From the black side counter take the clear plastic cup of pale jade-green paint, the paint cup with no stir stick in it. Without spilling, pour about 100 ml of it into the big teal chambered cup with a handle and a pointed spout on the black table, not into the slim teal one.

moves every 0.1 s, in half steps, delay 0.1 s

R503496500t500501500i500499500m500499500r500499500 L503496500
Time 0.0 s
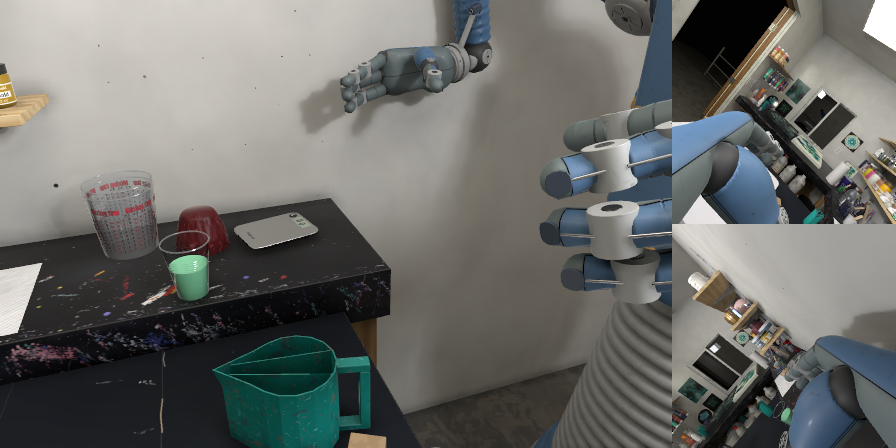C525 R526544509468518407406502533154t526483696i537667699m507668700r478668694e572435544 L543530338414527542546506589154t526517696i537333699m507332700r478331694e680459278

R498500496t500509502i500491501m500491500r500491500
R492504491503502500500t500511502i500488501m500488500r500488500
R481510482505506497500t500516501i500486501m500488500r500488500
R469516472509510495500i500488500m500488500r500488500
R453524459511514493500t500509500i500489500m500488500r500488500 L503498500
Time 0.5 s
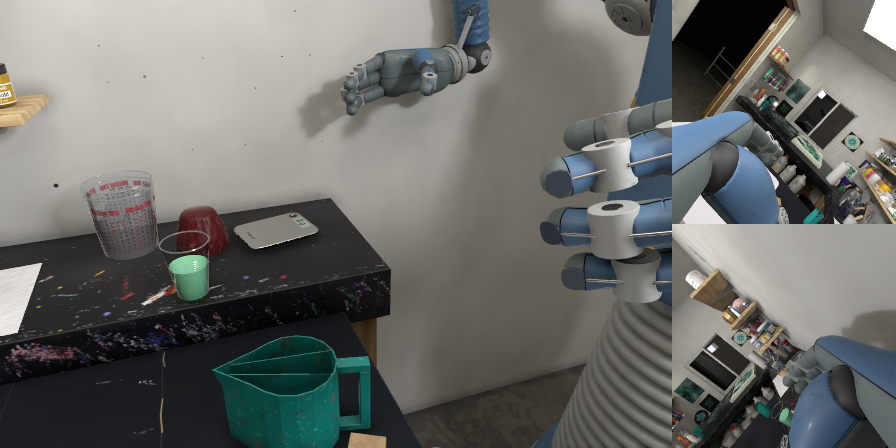C525 R523546507466521408406503535126t527500698i537650700m507653700r478653694e572435541 L543530338414527542546506589154t526517696i537333699m507332700r478331694e680459278

R438532446515518491500t500511500i500489500m500488500r500488500
R427540435519522490500t500510500i500496500m500489500r500490500e489492397
R418544427522524489500t500503500i500496500m500495500r500495500e491490376
R414548422523526488500t500502500i500497500m500497500r500497500e495492358
R413548420524526486500i500498500e501498354
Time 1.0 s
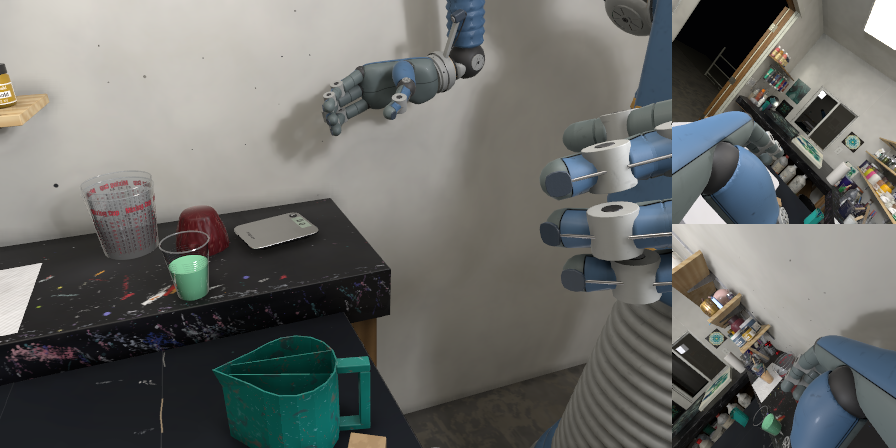C525 R506556494455534417413504549104t527509698i537639700m507639700r478640694e569434522 L543531338414527542545506589154t526517696i537333699m507332700r478331694e680459278

R410548421524528486500t500511500i500495500m500497500e508500346
R410548421524528486500t500501500i500499500m500499500e514508341
R410550421524526486500t500509500i500494500m500496500e519516335
R408550419524526486500t500496500i500502500m500501500e525528334
R408548419523526488500i500502500m500501500e529538332
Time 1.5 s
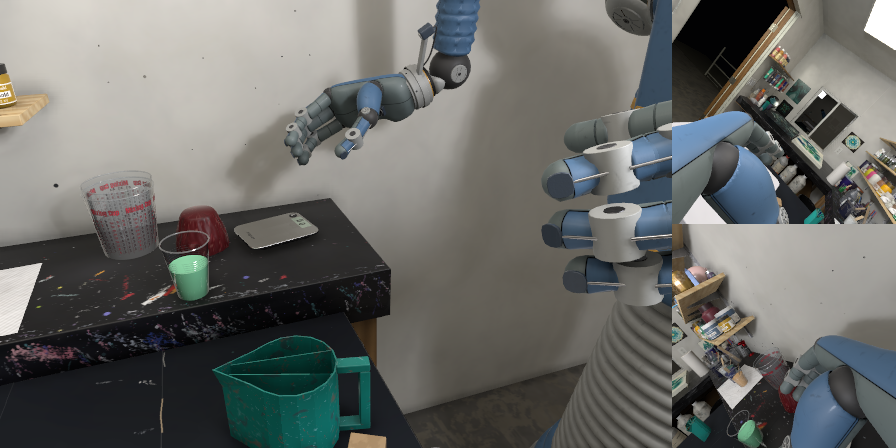C525 R485568478445551434424503565092t527517698i537634700m507636700r478639694e572435491 L543531338413527542545506589154t526517696i537333699m507332700r478331694e680459278

R407550418523528488500e525546353
R410548418523526488500e514550385
R410548421523526488500e505556409
R414546425520524488500e498564421
R419546428519522490500e490572430
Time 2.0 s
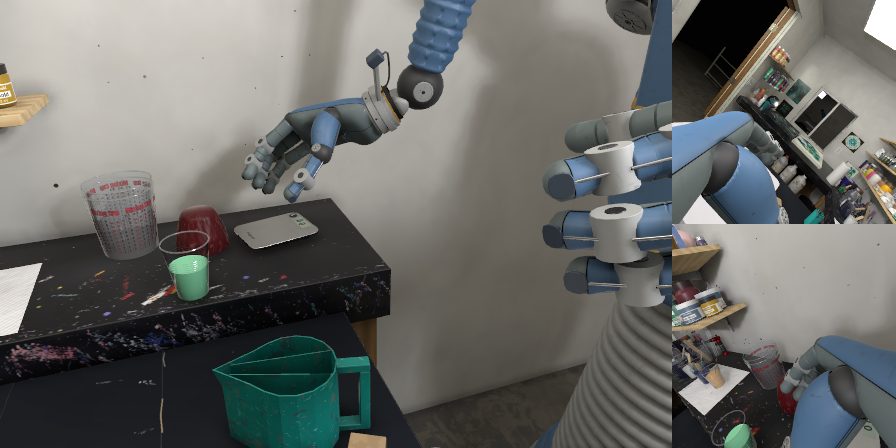C525 R464580462440566454438498578100t527512698i537638700m507638700r478639694e574445468 L543531338414527542545506589154t526517696i537333699m507332700r478331694e680459278

R428540433516520490500e485574443 L502496504
R439534442514516493500e480572458
R452528455509510495500e477562478
R464520468507506498500e473552496
R477512484e475538505
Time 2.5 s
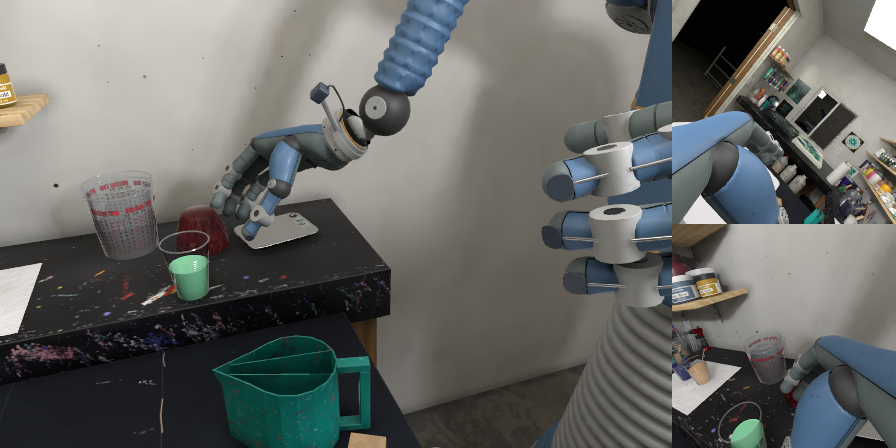C525 R451589451440573468447494585100t527512698i537638700m507638700r478639694e571456460 L543531338414527542545506589154t526517696i537333699m507332700r478331694e680459278

R489504494
hold
hold
hold
hold
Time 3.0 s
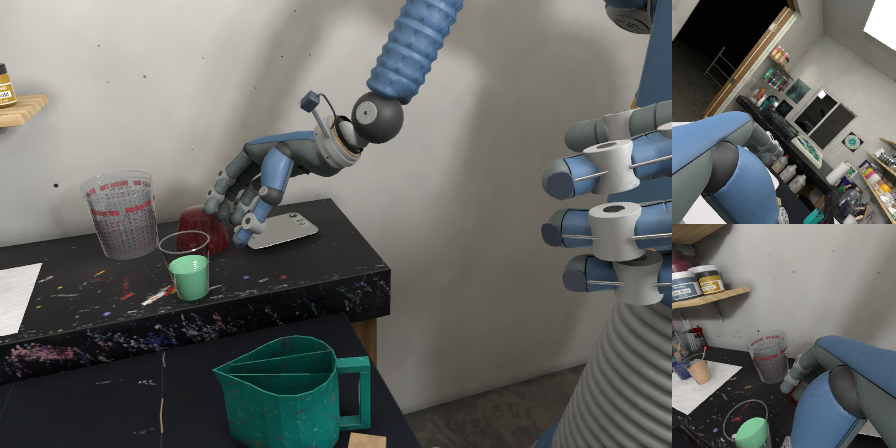C525 R449590450440573468447493585100t527512698i537638700m507638700r478639694e570458461 L543530338414527542546506589154t526517696i537333699m507332700r478331694e680459278

hold
hold
R501496506
R501494508
hold
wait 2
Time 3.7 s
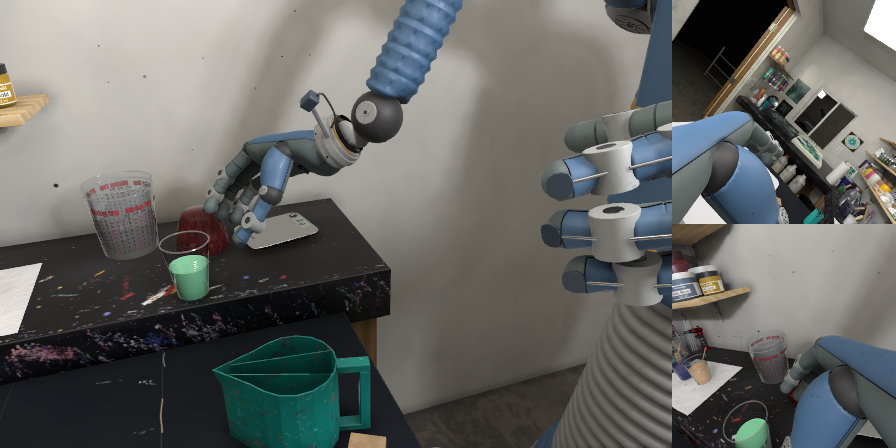C525 R449589450440573468447493585100t527512698i537638700m507638700r478639694e570457462 L543531338414527543546506589154t526517696i537333699m507332700r478331694e680459278

hold
R496502499e485518506
R489510494e474526515
R475522490e461542525
R463532488e459558521
R454536483
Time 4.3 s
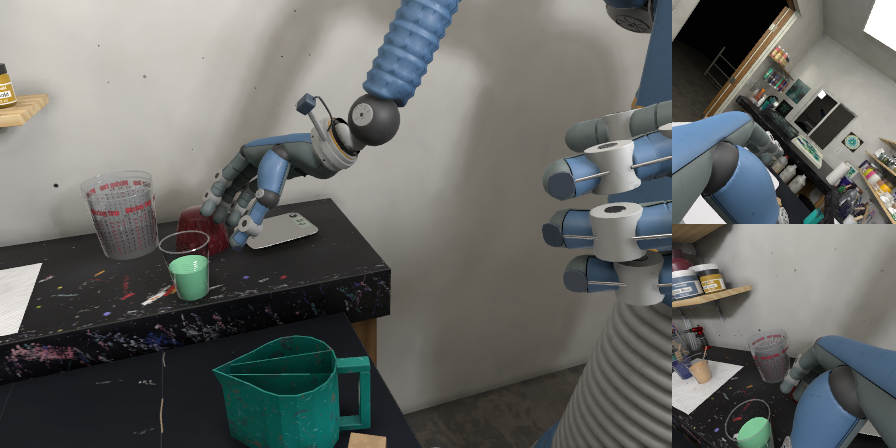C525 R446592449440573469448493585100t527512698i537638700m507638700r478639694e566462465 L543531338414527542546506589154t526517696i537333699m507332700r478331694e680459278

R452538479
R454532478
R458528476t500503500i500497500m500496500r500496500
R465524476499500502500i500496500m500495500r500495500
R469520477t500503500i500496500m500495500r500495500
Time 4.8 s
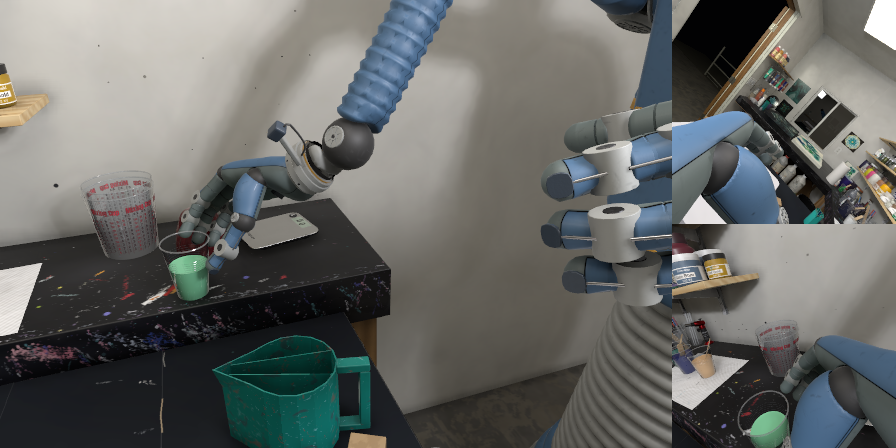C525 R436600444440574469447494585097t527513698i537636700m507636700r478637694e560474465 L543531338414527542546506589154t526517696i537333699m507332700r478331694e680459278

R474516481t500503500i500497500r500497500
R480510486i500498500
R489506494t500501500m500499500
R496500499t500504500i500497500m500498500
Rt500500499i500499500m500499500
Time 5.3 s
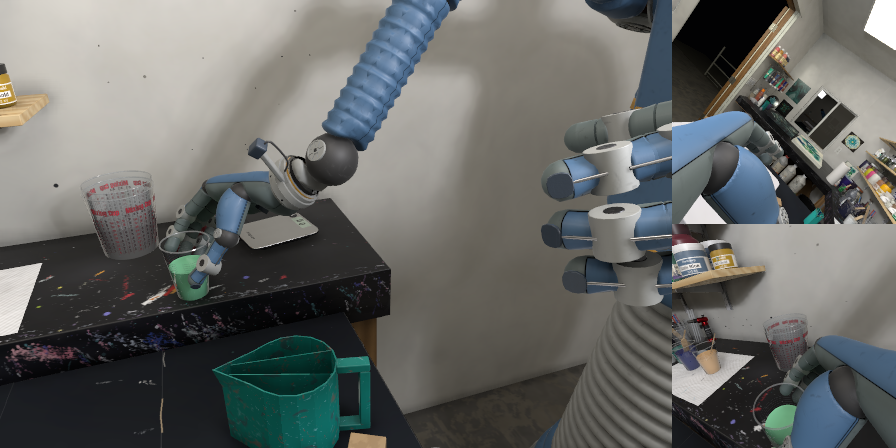C525 R431604440440573469448494585090t527516698i537632700m507632700r478633694e559480465 L543531338414527542546506589154t526517696i537333699m507332700r478331694e680459278

Rt500503500i500498500m500499500r500494500
Rt499505500i500493500m500493500r500492500
Rt500512500i500488500m500488500r500488500
Rt500511500i500488500m500488500r500488500
Rt500510500i500488500m500488500r500488500
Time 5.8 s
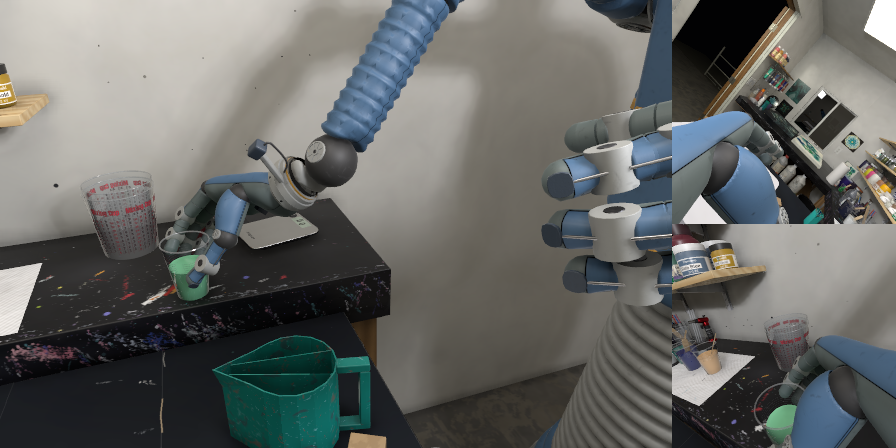C525 R431604440440573468447494585070t527526698i537622700m507622700r478622694e558480465 L543531338414527542546506589154t526517696i537333699m507332700r478331694e680459278

Rt500498500i500487500m500488500r500488500
Rt500499500i500498500m500498500r500493500
Rt500505499i500497499m500499499
Rt500512499i500496499m500500499r500499500
Rt500513499i500493499m500497499
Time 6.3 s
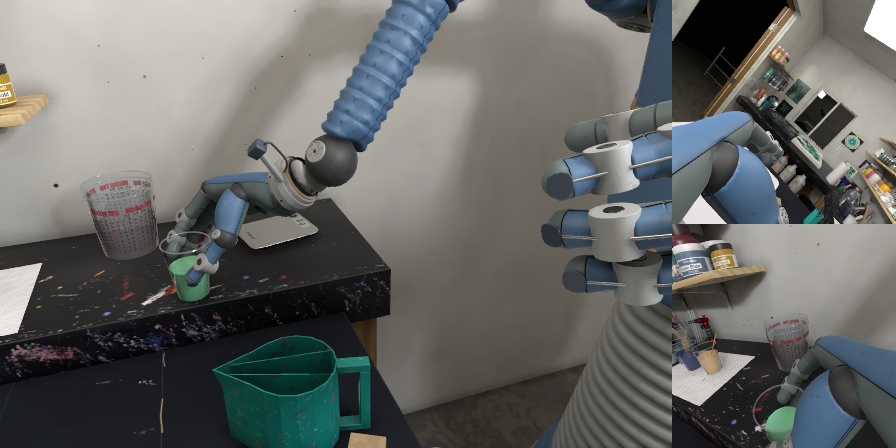C525 R431604440440573468447494585062t527527698i537616700m507614700r478610694e558480465 L543531338414527542546506589154t526517696i537333699m507332700r478331694e680459278

R503496503
R504490501r500499500
R504484498500498500500t501511498m500496499
R508478494500494500500i500492498r500499500
R512476489500488500500
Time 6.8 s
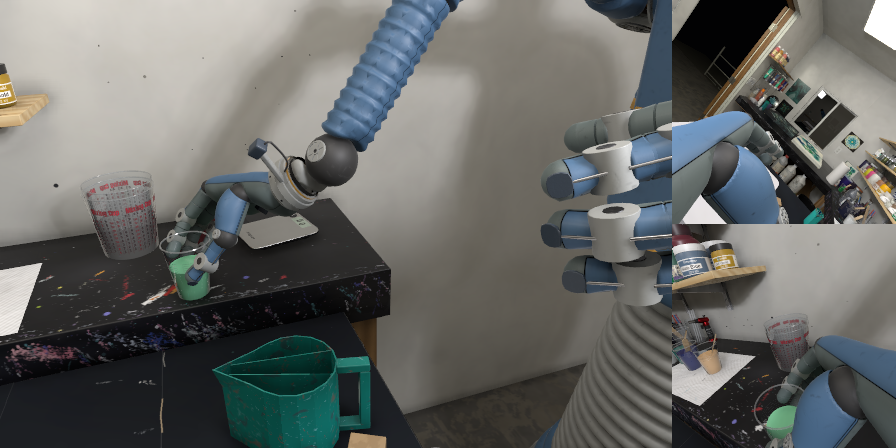C525 R431603439440573468447494585059t526530698i537615700m507614700r478608694e559479465 L543531338414527542546506589154t526517696i537333699m507332700r478331694e680459278

R518480481500484500500
R522480474500480500500
R525486469500476500500
R525486466500474500500
R524488471498476499500
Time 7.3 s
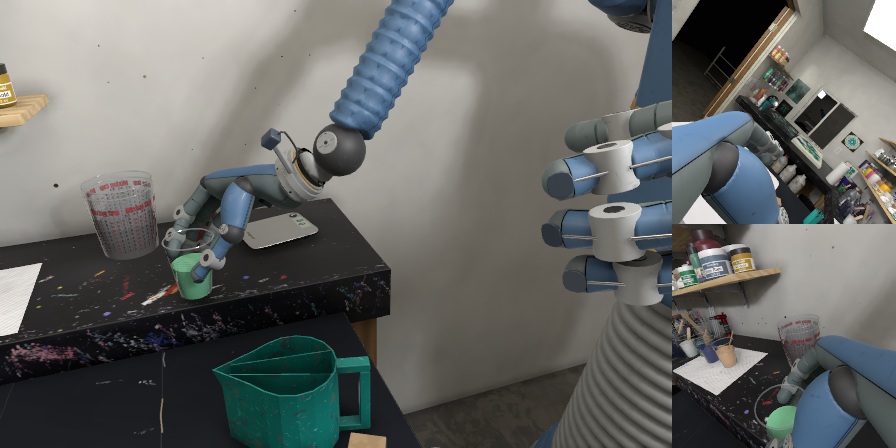C525 R435599433445573460436493576058t526530698i537614700m507613699r478608694e561473465 L543531338414527543546506589154t526517696i537333699m507332700r478331694e680459278

R522490477498480499500e498496506
R517490483498486499500
R513494487498490499500
hold
R504496501500496500500
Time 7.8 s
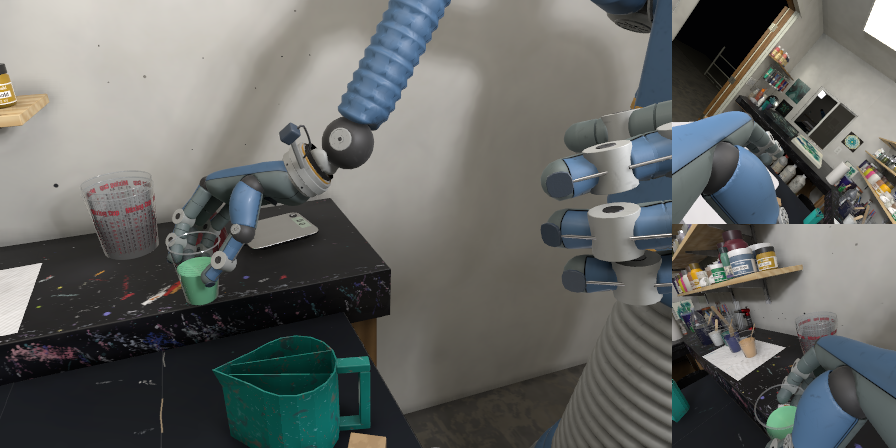C525 R439598427451573453427494568058t526530698i537614700m507613699r478608694e561470467 L543530338414527543546506589154t526517696i537333699m507332700r478331694e680459278

hold
hold
hold
hold
R506496499499498502500
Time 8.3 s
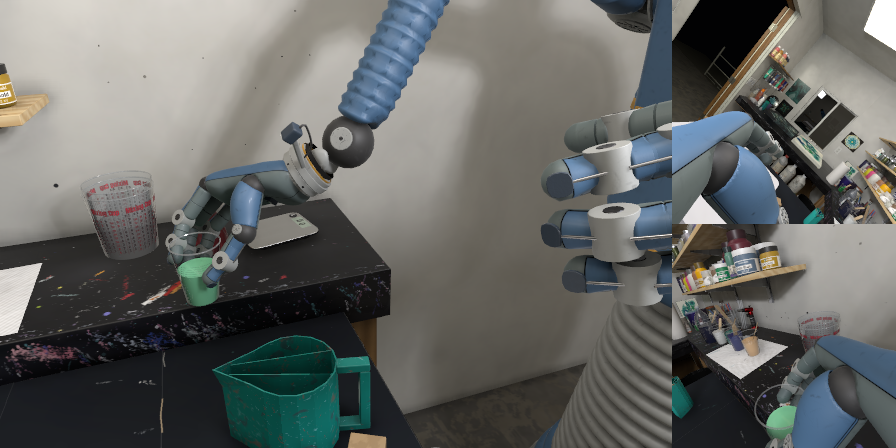C525 R439598427451573453426494567058t526530698i537614700m507613699r478608694e560470468 L543531338414527542546506589154t526517696i537333699m507332700r478331694e680459278

R508494494499494502500
R514494486500488500500
R518492478500482500500
R523492469498476499500
R526490462497472500500
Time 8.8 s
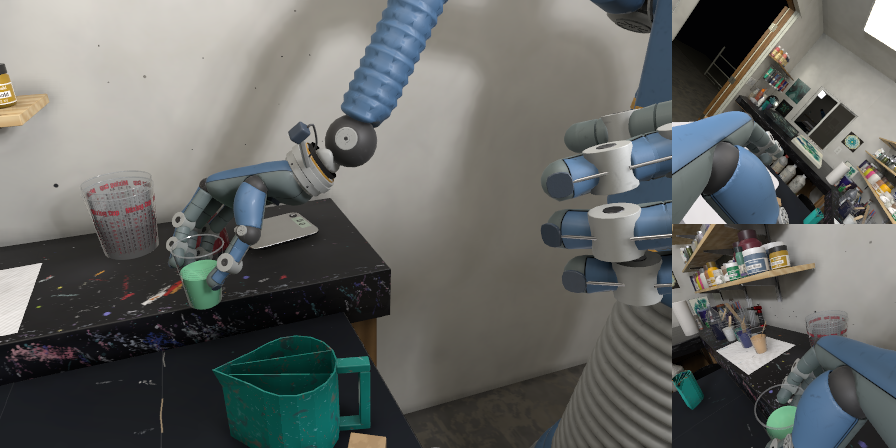C525 R442598422456573448420493559058t526530698i537614700m507613699r478608694e559469471 L543531338414527543546506589154t526517696i537333699m507332700r478331694e680459278

R531488453500466503500
R537486445503460505500
R540486442508458509500
R540484439511458515500
R540486442513460516500
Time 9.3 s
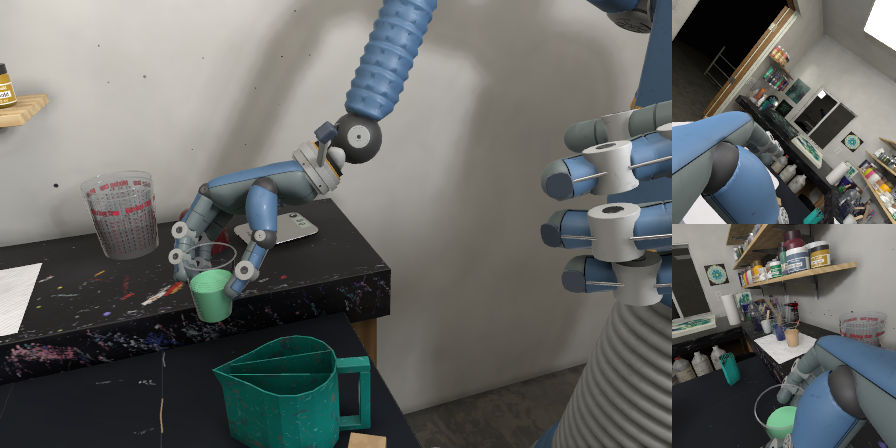C525 R449596410468574441407487535058t526530698i537614700m507613699r478608694e556468480 L543531338414527543546506589154t526517696i537333699m507332700r478331694e680459278

R537486442514462517500
R535486448514466514500
R532486451514468511500
R527488460509474508500
R522488467507478504500
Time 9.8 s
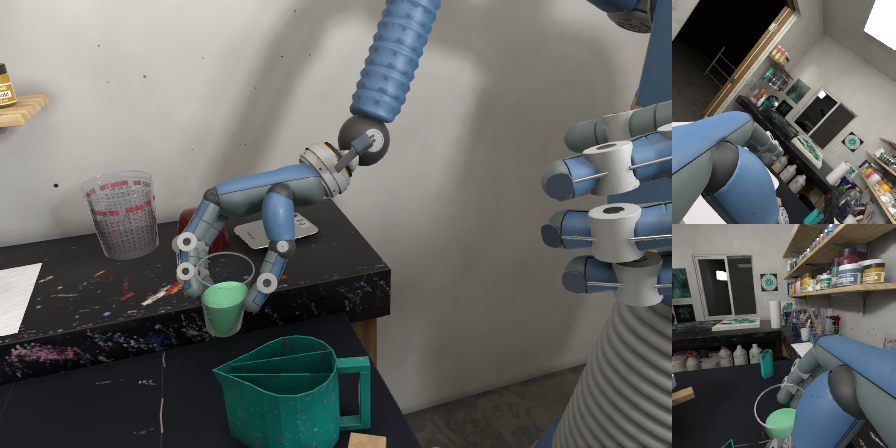C525 R457595398475578443404475509058t526530698i537614700m507613699r478608694e556467480 L543531338414527543546506589154t526517696i537333699m507332700r478331694e680459278

R516490477504484501500
R511490483503488500500
R506492492500492500500
hold
R503496503
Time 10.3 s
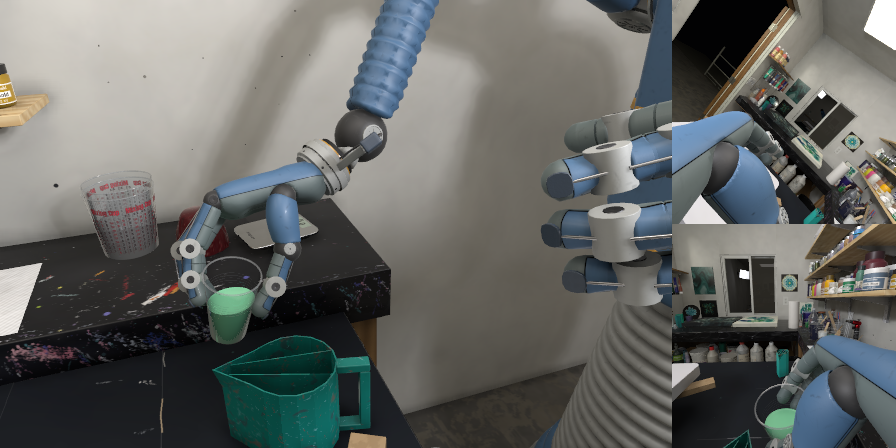C525 R459594394479579443403474499058t526530698i537614700m507613699r478608694e556467481 L543531338414527543546506589154t526517696i537333699m507332700r478331694e680459278

hold
hold
hold
hold
R502496501
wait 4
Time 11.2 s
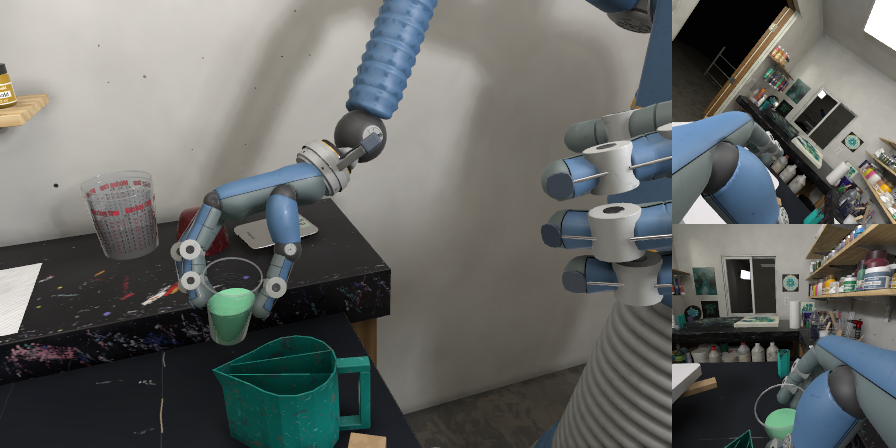C525 R459594394479579442403474499058t526530698i537614700m507613699r478608694e555467482 L543531338414527542546506589154t526517696i537333699m507332700r478331694e680459278

R504496501503500505500
R507496501508500509500
R511496496513500516500
R518496491516502521500
R524498486520502527500
R531498481524502530500e551514394
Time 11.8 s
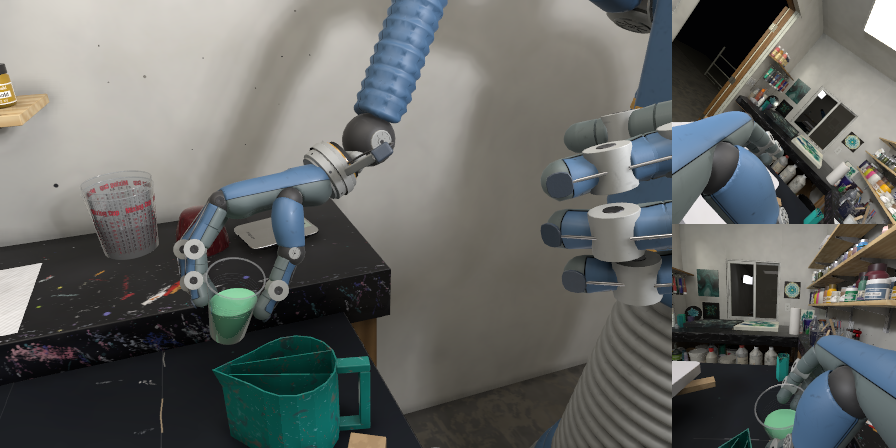C525 R460594394472581448406465498058t526530698i537614700m507613699r478608694e561466470 L543531338414527542545506589154t526517696i537333699m507332700r478331694e680459278

R535496477527502533500e549518403
R537494476529502534500e542522418
R539494475529502531500e535524433
R537492476529502531500e527528445
R535492480526500532500e520530457
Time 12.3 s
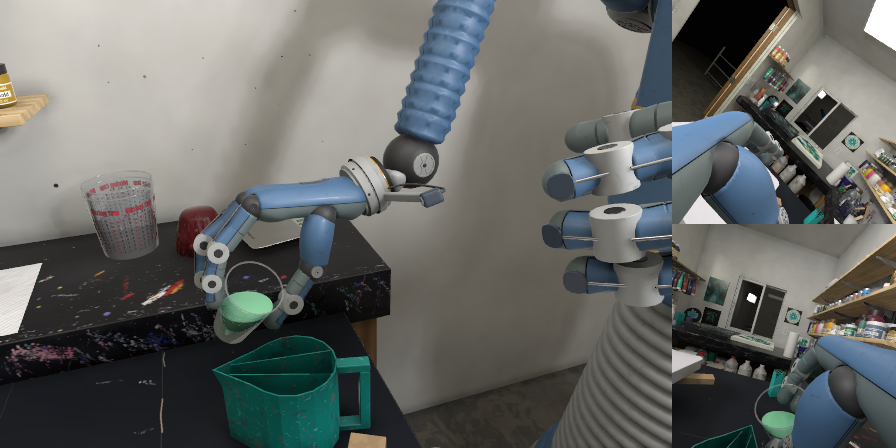C525 R466593389451580465417445490058t526530698i537614700m507613699r478608694e570468453 L543531338414527542546506589154t526517696i537333699m507332700r478331694e680459278

R531492484526500532500e510534469
R522492489521500528500e496540483
R514494493518500522500e486536499
R508494496512500517500e482532506
R506496499510498513500e481532508
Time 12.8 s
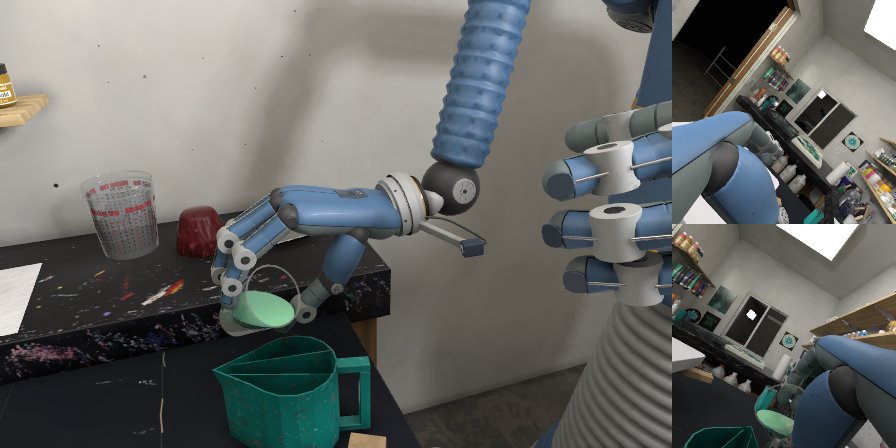C525 R470592387435573479430431480058t526530698i537614699m507613699r478608694e571472450 L543531338414527542546506589154t526517696i537333699m507332700r478331694e680459278

R506496499507498511500e484528507
R504496501507498511500e485524509
R506494499505500509500e486524507
R504496501506500508500e485528506
R504496501505500509500e485530506
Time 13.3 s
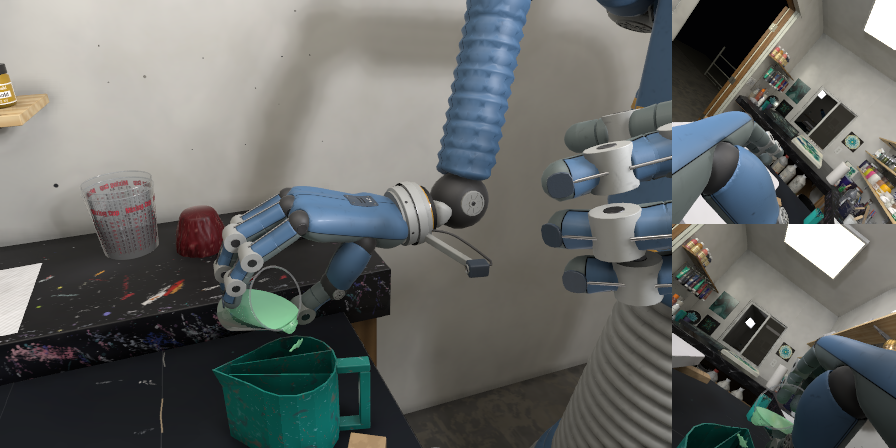C525 R471592386429568483436427476058t526530698i537614699m507613699r478608694e569476451 L543531338414527542546506589154t526517696i537333699m507332700r478331694e680459278

R504496501507498511500e486526507
R506496499507498511500e485532506
R506498499508500509500e486528507
R504498501506500508500e485528509
R504496501505500509500e486530507
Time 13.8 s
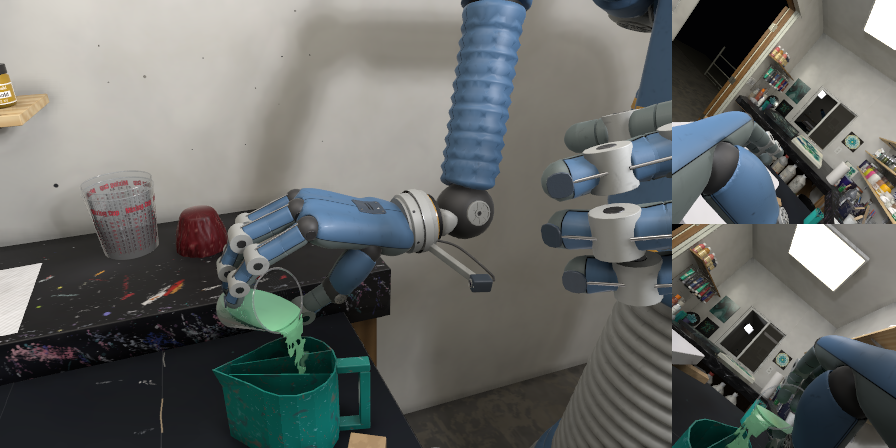C525 R471592386424564486441424471058t526530698i537614699m507613699r478608694e566479453 L543531338414527542546506589154t526517696i537333699m507332700r478331694e680459278

R504494501505500509500e486530507
R506498499505500509500e488532505
R506498499507500511500e488532505
R506498499507498511500e488532505
R506496499507498511500e489528507
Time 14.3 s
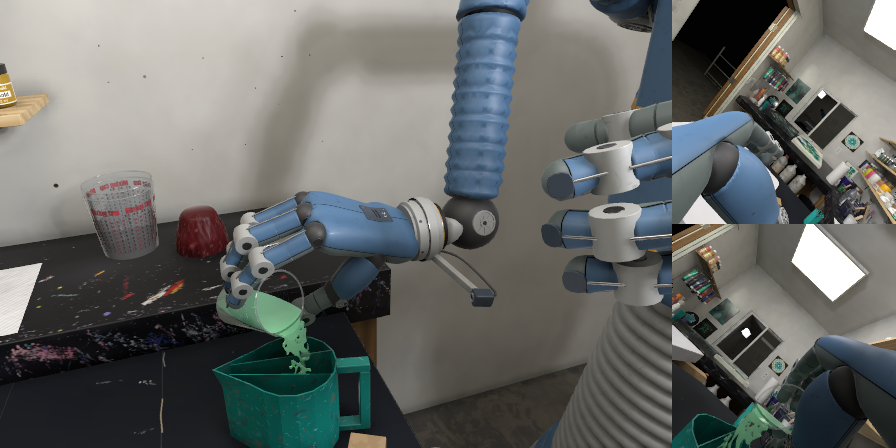C525 R472591386420559489447422468058t526530698i537614699m507613699r478608694e564484454 L543531338414527542546506589154t526517696i537333699m507332700r478331694e680459278

R506498502506500508500e488534505
R506498502506500508500e488530508
R504496501504500508500
Re492526504
hold
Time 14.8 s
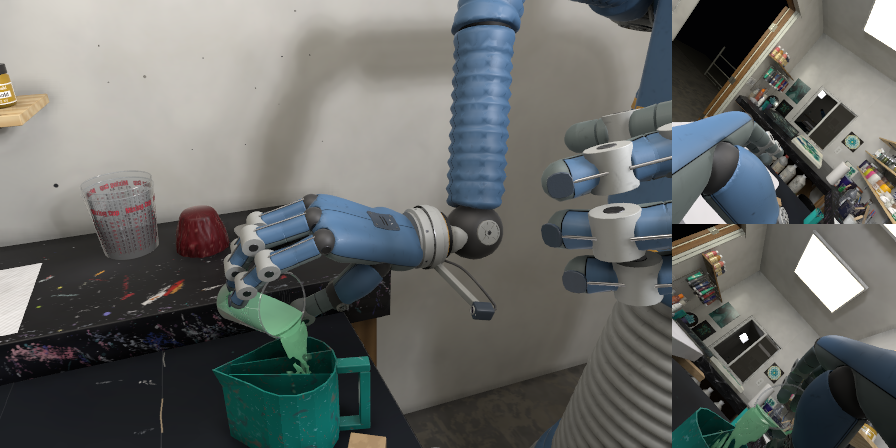C525 R472591385416554492452420464058t526530698i537614699m507613699r478608694e562487456 L543531338414527543546506589154t526517696i537333699m507332700r478331694e680459278

R500496503502500501500
hold
R502496504
hold
hold
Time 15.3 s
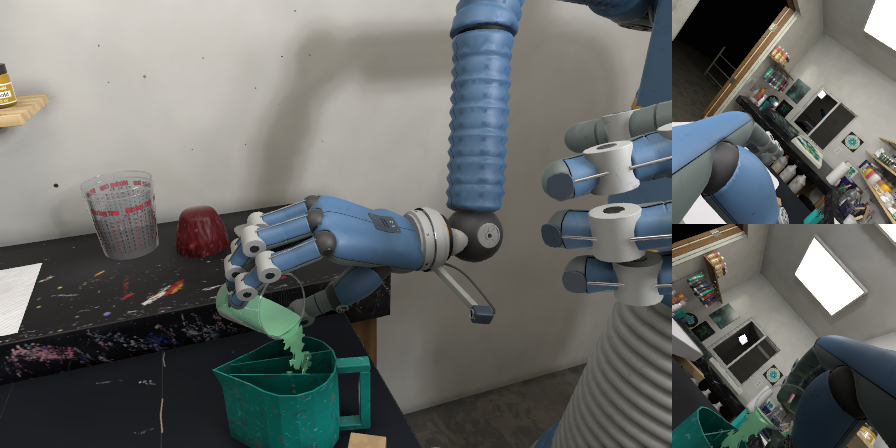C525 R472591385416553492453420463058t526530698i537614699m507613699r478608694e562488456 L543531338414527542546506589154t526517696i537333699m507332700r478331694e680459278

hold
hold
hold
hold
hold
